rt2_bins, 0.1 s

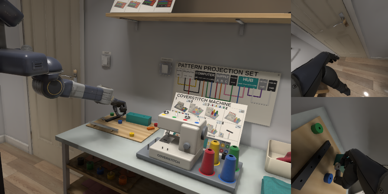R 677 -288 48, -14 -54 -83, 96 -26 1, 9, tips 18 29 107, 18 62 108, 7 44 65, -10 41 59, -21 40 53. L 489 272 251, 0 0 -100, -86 -50 0, 96, tips 15 12 123, 21 -106 124, 4 -106 125, -13 -107 122, -28 -104 102. Base. Camera -645 -904 579, 91 32 -25, 34 -94 6

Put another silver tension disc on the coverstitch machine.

0 122 118 141 128 128 128 236 128 128 128 128 128 128 128 128 128 128 128 129 128 128 129 128 128 128 128 128 128 0 128 128 128 128 128 128 128 128 128 128 128 128 128 128 128 128 128 128
